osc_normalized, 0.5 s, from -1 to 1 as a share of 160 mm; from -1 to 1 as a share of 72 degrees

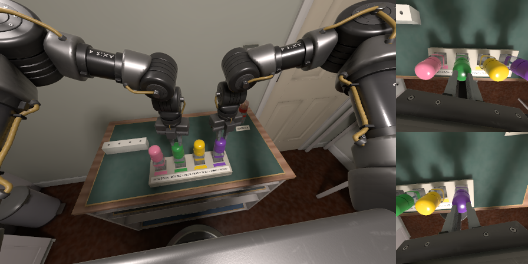R 465 -161 213, -1 0 -100, 16 -99 0, 20. L 462 30 214, 0 0 -100, -19 -98 0, 20. Base. Camera 128 -11 642, 66 -9 -75, -14 -99 0

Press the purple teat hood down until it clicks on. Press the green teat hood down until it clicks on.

[-0.006, 0.001, -0.130, 0.000, 0.000, 0.000, 0.63, -0.006, -0.002, -0.138, 0.000, 0.000, 0.000, 0.63, 0.000, 0.000, 0.000]
